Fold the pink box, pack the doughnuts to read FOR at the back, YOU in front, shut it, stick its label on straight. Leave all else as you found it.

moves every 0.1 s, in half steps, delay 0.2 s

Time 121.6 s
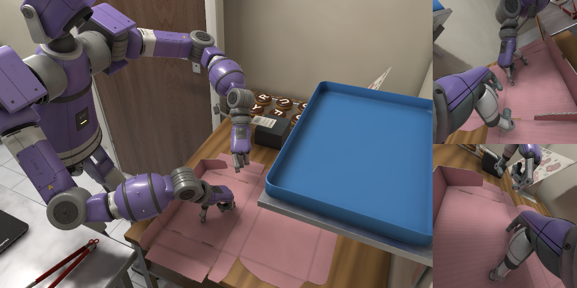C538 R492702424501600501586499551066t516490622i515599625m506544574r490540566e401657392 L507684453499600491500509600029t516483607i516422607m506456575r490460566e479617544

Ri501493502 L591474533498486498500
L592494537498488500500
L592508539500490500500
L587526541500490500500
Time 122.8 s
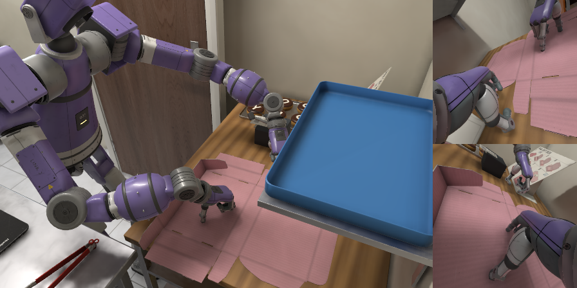C538 R492702424501600501586499551066t516490622i516599626m506544574r490540566e401657392 L542700468501599489484511598029t516483607i516422607m506456575r490460566e480629527

hold
hold
hold
hold
hold
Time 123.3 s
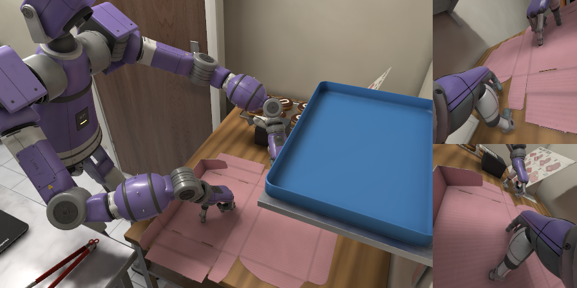C538 R492702424501600501586499551066t516490622i515599625m506544574r490540566e401657392 L542702468501599489484511598029t516483607i516422607m506456575r490460566e480629527

Ri500493501
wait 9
Ri501493502
hold
hold
hold
hold
hold
hold
hold
Ri501494501
hold
hold
hold
hold
hold
hold
Ri501493501
hold
hold
Ri500493502
hold
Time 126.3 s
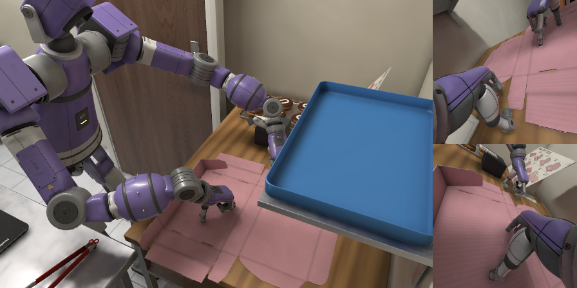C538 R492702424501600501586499551067t516490622i516599625m506544574r490540566e401657392 L542702468501599489484511598029t516483607i516422607m506456575r490460566e480629527

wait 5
Ri501494501
hold
Ri501495501
hold
hold
hold
Ri501494501
hold
hold
hold
Ri501493502
hold
hold
hold
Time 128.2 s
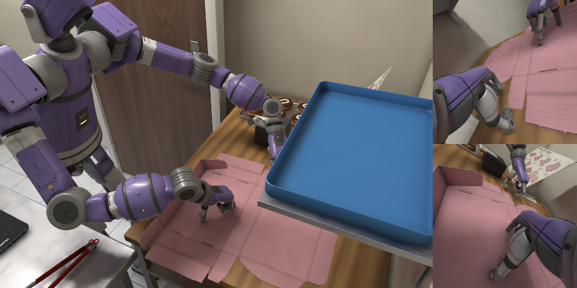C538 R492702424501600501586499551066t516490622i516599626m506544574r490540566e401657392 L542702468501599489484511598029t516483607i516422607m506456575r490460566e480629527

Ri500493501
hold
Ri500494501
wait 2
Ri501493501 L486490530502508500500
L466482559504516499500
L445490567504516499500e479478593
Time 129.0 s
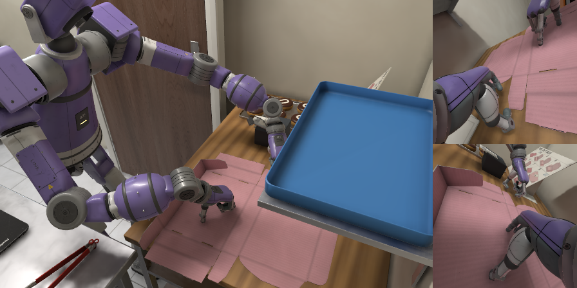C538 R492702424501600501586499551066t516490622i516599625m506544574r490540566e401657392 L540700472502600490487510599029t516483607i516422607m506456575r490460566e479629529

Ri500493502 L429504550502516500500e473482584
L419516540500514502500e469488576
L423520531500512502500
L448528517500508502500
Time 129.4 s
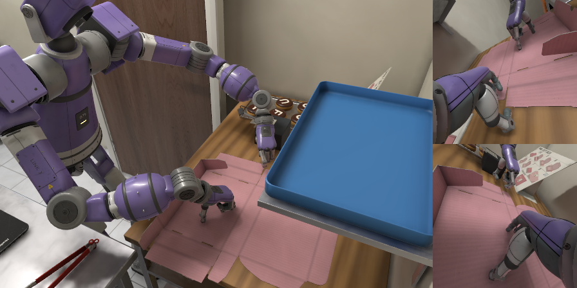C538 R492702424501600501586498551066t516490622i515598626m506544574r490540566e401657392 L527701481501600492497508600029t516483607i516422607m506456575r490460566e474625547

L482530500
L495524487
Ri501494501 L496510482
L495506485
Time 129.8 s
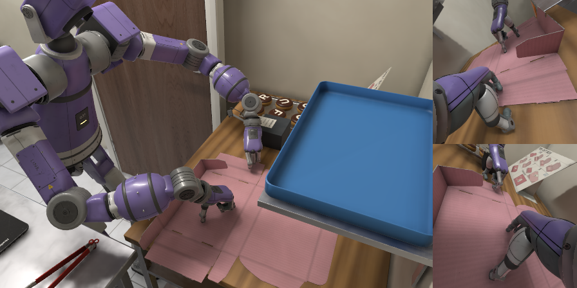C538 R492702424501600501586499551066t516490622i515598626m506544574r490540566e401657392 L520705482501600492500508600029t516483607i516422607m506456575r490460566e472626550

Ri501495501 L495506487
L496506491
L496504493t501500500
L498496492
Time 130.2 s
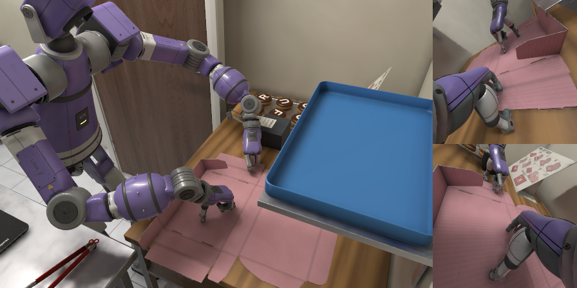C538 R492702424501600500586499551066t516490622i515599626m506544574r490540566e401657392 L519705481501600492500508600030t515484607i516422607m506456575r490460566e472626550

L498488492t502500500
L498478492t503499500
L498470490
Ri501494501 L495466487
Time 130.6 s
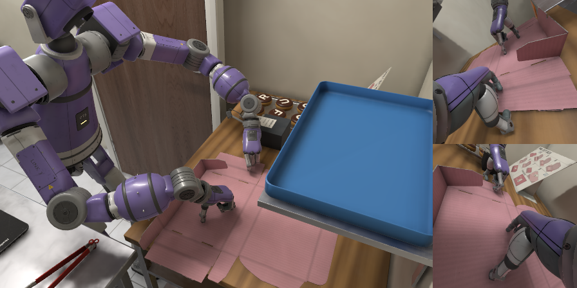C538 R492702424501600501586499551066t516490622i515599626m506544574r490540566e401657392 L519703480501600492501508600031t514485608i516422607m506456575r490460566e472625551

L494462483t504498498
L491458477
L488456472t504498498
L487456466e507476503
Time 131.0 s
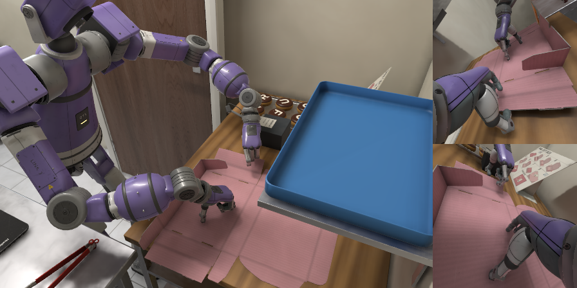C538 R492702424501600501586499551066t516490622i515599625m506544574r490540566e401657392 L518695478501600492501508600029t516484607i516422607m506456575r490460566e472622553

Ri501493502 L483458461t502499499e510476498
L479462451
L473470442t500501500
L472482437
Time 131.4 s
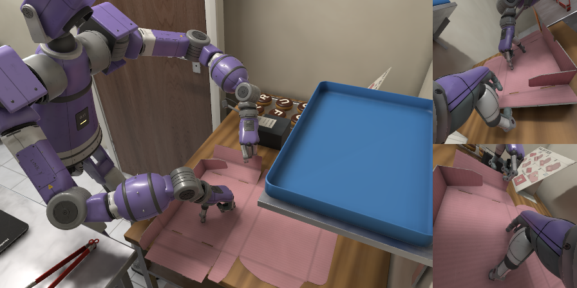C538 R492702424501600501586499551066t516490622i516598626m506544574r490540566e401657392 L514685469501600492500508600027t518482606i516422607m506456575r490460566e474617553

L473494434t499501500
Ri501494501 L474506436t499501500
L479508443t499501500
L516486472498492500500t499501500
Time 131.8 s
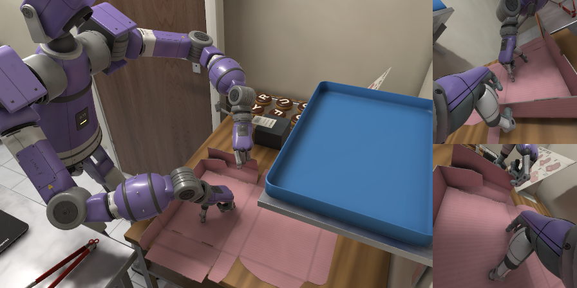C538 R492702424501600501586499551066t516490622i516598626m506544574r490540566e401657392 L507684456500600492500508600029t517483607i516422607m506456575r490460566e477618547

Ri501494501 L560464501496486499500t499500500e509482494
L588462526496484499500
L592478535498486500500
L592498539500488500500
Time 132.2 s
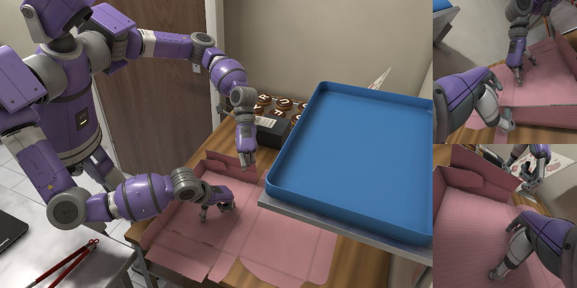C538 R492702424501600501586499551066t516490622i516599625m506544574r490540566e401657392 L517679455501599490493510599029t516484607i516422607m506456575r490460566e479616544

L595510543500490500500
Ri500493501 L585528541500492500500
Ri500493502 L574544537500492500500
L548564524
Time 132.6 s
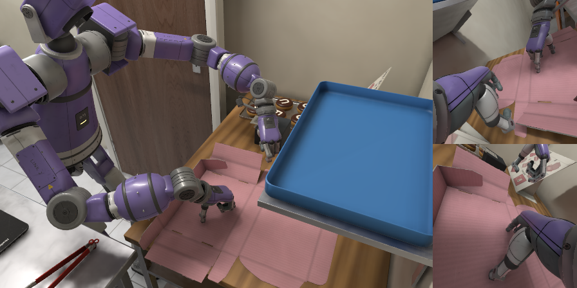C538 R492702424501600501586499551066t516490622i516599625m506544574r490540566e401657392 L537682465501599490485510598029t516484607i516422607m506456575r490460566e480619539

L525580513
L508588507502498498500
L501584506
Ri501495501 L501554504
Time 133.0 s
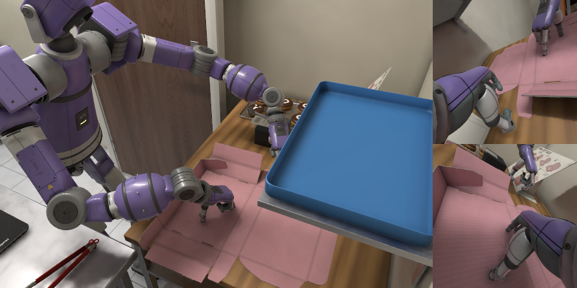C538 R492702424501600501586499551066t516490622i515598626m506544574r490540566e401657392 L542695468502599490483510598029t516484607i516422607m506456575r490460566e480627530

L502520500
Ri501496500 L502502500500500500500
hold
Ri500496501
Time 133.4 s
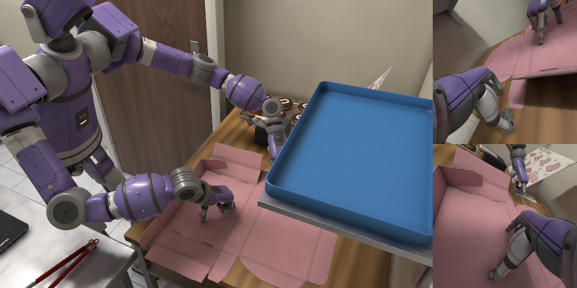C538 R492702424501600501586499551066t516490622i516599625m506544574r490540566e401657392 L542702468502599490483510598029t516484607i516422607m506456575r490460566e479630527

hold
Ri500495501
Ri501494501 L502502500
hold
hold
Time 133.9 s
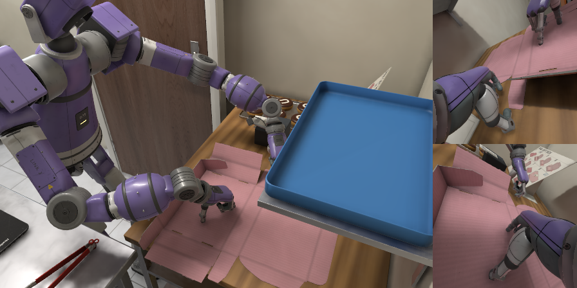C538 R492702424501600501586499551066t516490622i515599625m506544574r490540566e401657392 L542702468502599490483510598029t516484607i516422607m506456575r490460566e479630527

hold
Ri500493501
Ri500493502
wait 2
Ri501493501
hold
Ri501494501
hold
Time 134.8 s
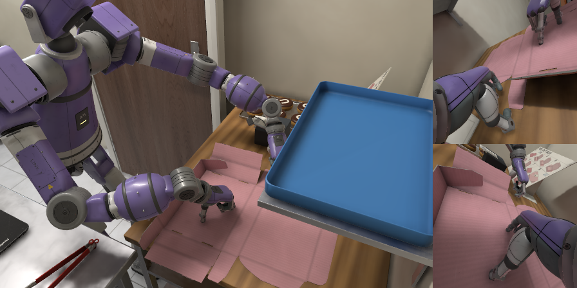C538 R492702424501600501586499551066t516490622i515599625m506544574r490540566e401657392 L542702468502599490483510598029t516484607i516422607m506456575r490460566e479630527

hold
hold
hold
Ri501493501
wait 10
L501516496
Ri500493502 L501528494
L496524489
L495510487e503498493
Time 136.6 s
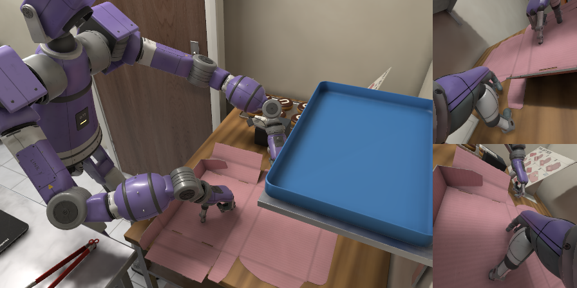C538 R492702424501600501586499551066t516490622i515599625m506544574r490540566e401657392 L542705467502599490483510598029t516484607i516422607m506456575r490460566e479632525

L493508485e503496497
L493506485e504500499
hold
L495504487t503499500
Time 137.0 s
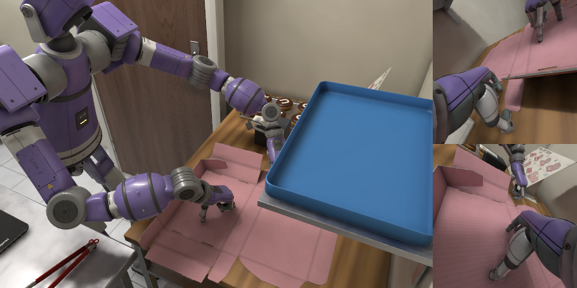C538 R492702424501600500586498551066t516490622i515598626m506544574r490540566e401657392 L541705466502600491483510598030t514485607i516422607m506456575r490460566e479631525

Ri501494501 L496498489
L497490488t505498499
L497482488t506497499
L495476487
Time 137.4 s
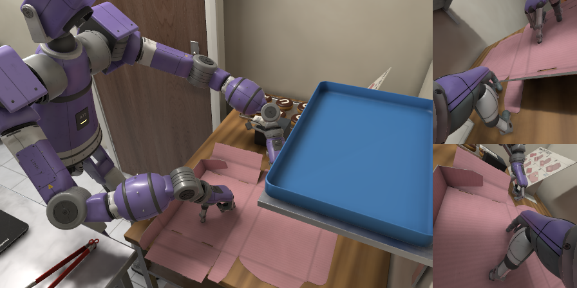C538 R492702424502600501586498551067t516489622i515598626m506544574r490540566e401657392 L541704466502600491483510598031t513485608i516422607m506456575r490460566e479630526

Ri502494501 L493472485t506496498
L492470481
L491466475
Ri502494502 L487466470t507497498
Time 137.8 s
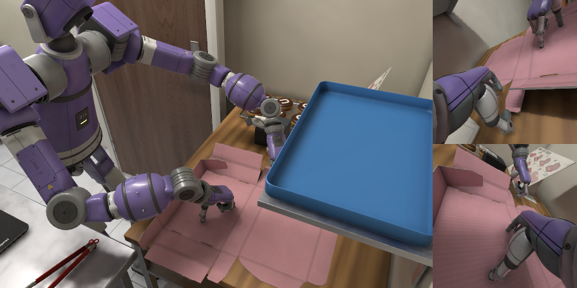C538 R492702424502600501586498551066t517489622i515597625m506544574r490540566e401657392 L541698465503600490483510598029t514484607i516422607m506456575r490460566e480628529

R494522499 L485468468
L482470465
L479476460
Ri502496501 L478482456t505500499
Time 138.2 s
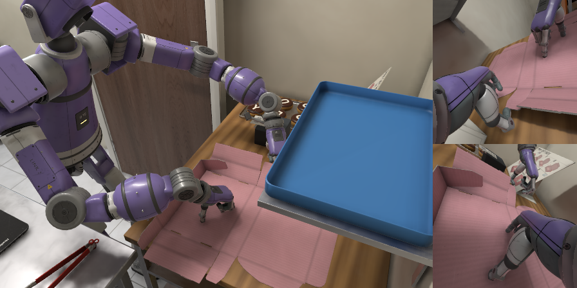C538 R492702424502600501586498551065t517490622i515596626m506544574r490540566e400657392 L539690461503599490483510598027t516482606i516422607m506456575r490460566e481624532

Ri502497500 L477488452t504501500
L474496448t503502500
Ri503498500 L472506445t502503501e506496482
Ri503497501 L469516443t501504501e506500478
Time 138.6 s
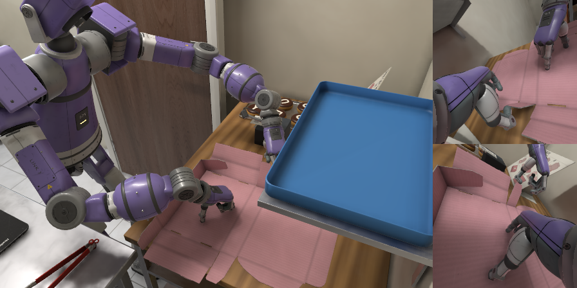C538 R492702424502600501586498551065t517490622i515597625m506544574r490540566e400657392 L534683450502599490483510598025t519480605i516422607m506456575r490460566e482621531

L472528445t500505501e504510472
L472540449t499506501e501518469
Ri502495501 L476536448t497503501e499518467
L479528449t497500500e499514466
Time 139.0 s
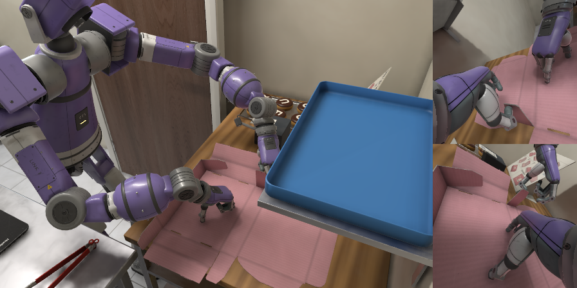C538 R492702423502600501586498551065t518490622i516597626m506544574r490540566e400657392 L529688440502600491483509598029t520483607i516422607m506456575r490460566e483622525

Ri502495501 L478538454e498520462
L480546455e495524460
Ri502494502 L486550464t499500500e492526463
L491548475e489526468
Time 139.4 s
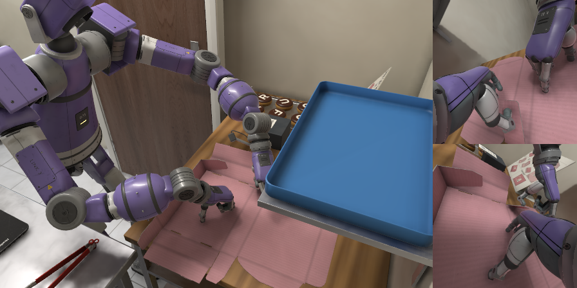C538 R492702423502600501586498551066t518490622i516597626m506544574r490540566e400657392 L524696430502599490483510598029t517484607i516422607m506456575r490460566e483626517

L496532489e492518481
Ri502495501 Le496506493
Ri502496501
hold
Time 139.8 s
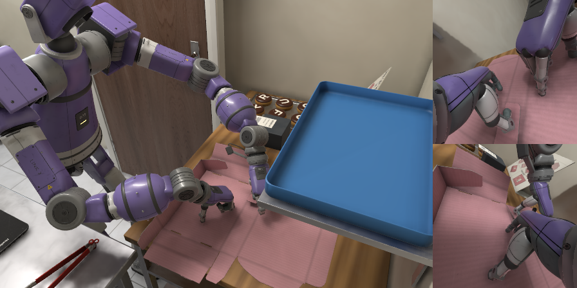C538 R492702423502600501586498551065t518490622i516596626m506544574r490540566e400657392 L523701427502599490483510598029t516484607i516422607m506456575r490460566e481629513

Ri502497500
hold
Ri502498500
Ri502497501
